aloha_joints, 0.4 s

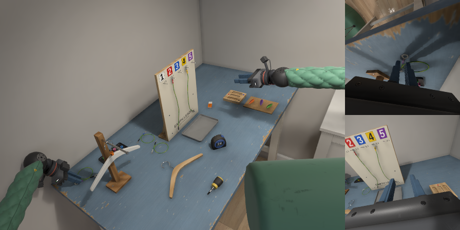R joints 122 67 -131 101 -8 4 -73, 909 -415 268, 81 52 -25, 54 -84 0, 40. L joints 66 57 -66 75 -71 82 102, 872 463 23, 0 -55 -84, 100 -1 0, 14. Torso joints 578. Base. Camera -14 202 891, 78 -21 -60, -35 -93 -13
[1.159, 0.991, -1.157, 1.308, -1.236, 1.422, 1.788, 0.12, 2.123, 1.167, -2.279, 1.770, -0.144, 0.064, -1.273, 0.36, 0.578, 0.000, 0.000, 0.000]

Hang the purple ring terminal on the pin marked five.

[1.149, 0.986, -1.160, 1.311, -1.241, 1.408, 1.790, 0.12, 2.122, 1.167, -2.279, 1.769, -0.144, 0.064, -1.273, 0.36, 0.578, 0.000, 0.000, 0.000]
